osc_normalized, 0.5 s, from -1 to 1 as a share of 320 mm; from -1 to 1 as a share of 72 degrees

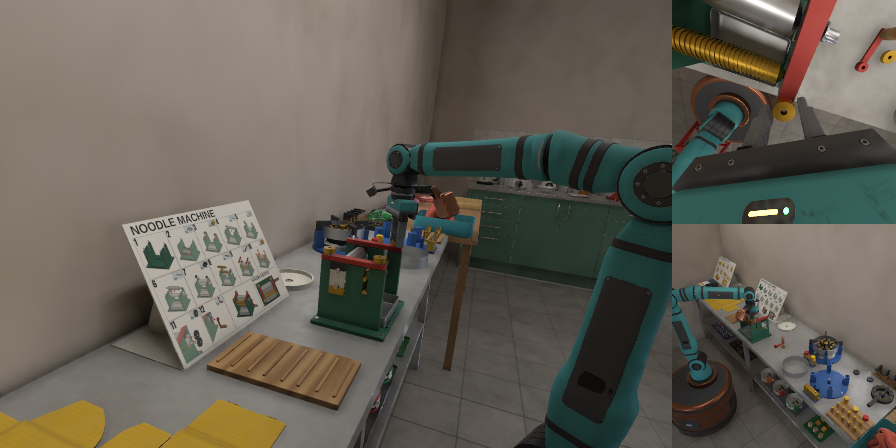R 468 -267 195, 0 1 -100, 48 -88 -1, 37. Base. Camera 333 782 455, 28 -94 -21, -95 -30 8

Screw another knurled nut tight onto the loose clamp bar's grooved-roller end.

[-0.001, 0.000, 0.002, 0.003, -0.003, 0.823, 0.33, 0.000, 0.000, 0.000]
